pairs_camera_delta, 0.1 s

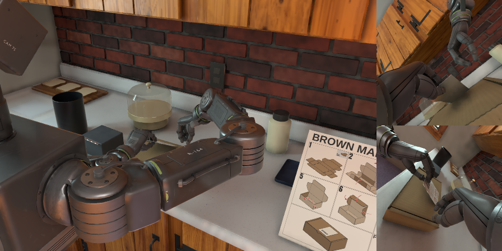R -9 50 1100, -6 86 51, -71 -40 59, 7, tips 12 29 104, 18 49 105, 3 49 105, -11 50 102, -23 52 91. L -118 53 1109, 43 10 90, -25 97 1, 0, tips 13 -35 104, 18 -44 105, 3 -44 105, -11 -41 101, -23 -40 92. Base. Camera 1589, 0 -89 -46

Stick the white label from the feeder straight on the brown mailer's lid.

R: position x=+0 y=+0 z=+0 rotation rx=-0.1 ry=+0.0 rz=+0.0 grip=-1 thumb thumb_x=+0 thumb_y=+0 thumb_z=+0 index index_x=+0 index_y=+0 index_z=+0 middle middle_x=+0 middle_y=+0 middle_z=+0 ring ring_x=+0 ring_y=+1 ring_z=+0 little little_x=+0 little_y=+0 little_z=+0 | L: position x=-4 y=+19 z=+0 rotation rx=-1.4 ry=-0.3 rz=+0.7 thumb thumb_x=+1 thumb_y=-8 thumb_z=-3 index index_x=-1 index_y=+6 index_z=-2 middle middle_x=+0 middle_y=+3 middle_z=-1 | base forward=+0 left=+0 turn_left=+0.0
